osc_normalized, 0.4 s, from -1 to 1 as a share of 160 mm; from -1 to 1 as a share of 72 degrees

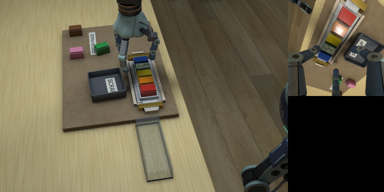R 500 -113 77, 0 0 -100, 99 12 0, 87, tips 0 -53 147, 44 25 146, -43 25 146. Base. Camera 486 786 745, -1 -74 -67, -100 4 -3

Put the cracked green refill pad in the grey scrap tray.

[0.000, 0.000, 0.000, 0.000, 0.000, 0.000, -0.01, 0.000, 0.000, 0.000, -0.031, -0.019, 0.029, 0.032, -0.019, 0.029, 0.000, 0.000, 0.000]
